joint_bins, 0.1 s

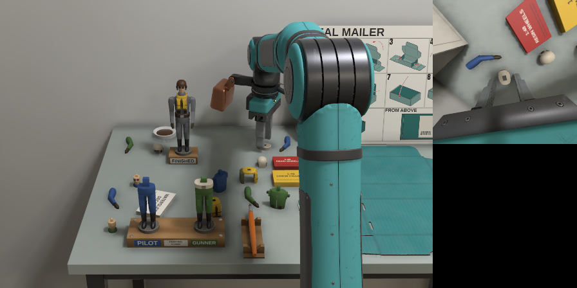R joints 36 16 94 0 70 -62, 663 -436 28, 0 0 -100, -44 90 0, 40. Base. Camera -282 534 718, 67 -58 -46, -65 -76 0

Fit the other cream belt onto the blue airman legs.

128 128 129 128 127 128 92 128 128 128
